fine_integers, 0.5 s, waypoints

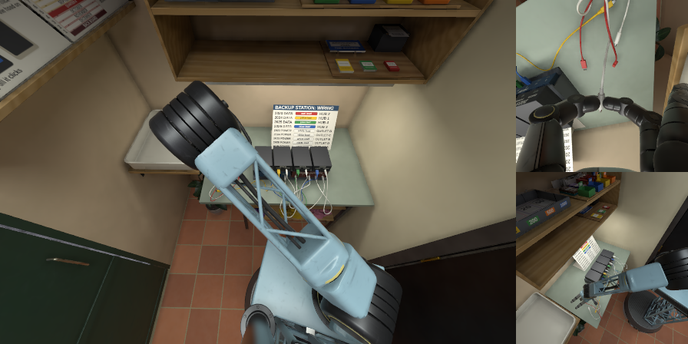R 559 572 182, 30 -1 -95, 13 99 3, 3, tips 0 -15 159, 30 121 161, 0 11 161, -30 126 155. Base. Camera 8 223 999, 53 16 -83, 28 -96 0
55927,57205,18158,1920,28341,149,306,0,-1522,15867,3034,12067,16052,0,1114,16095,-3034,12580,15531,0,0,0

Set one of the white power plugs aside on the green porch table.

57658,56887,26480,-3371,26421,1022,5,0,372,14568,3034,12602,15520,0,-1789,13895,-3034,12610,15504,3,1,-5
